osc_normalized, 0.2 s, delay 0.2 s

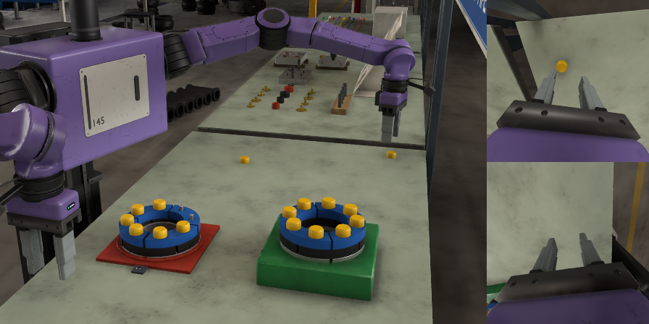R 393 -415 114, 0 0 -100, -96 -26 0, 44. L 538 596 69, -1 -1 -100, 8 -100 1, 46. Base. Camera 1086 -916 595, -52 77 -36, 83 56 0

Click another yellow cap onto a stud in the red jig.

[0.000, 0.000, 0.000, 0.000, 0.000, 0.000, 0.06, 0.003, 0.001, -0.011, 0.000, 0.000, 0.000, 0.03, 0.000, 0.000, 0.000]
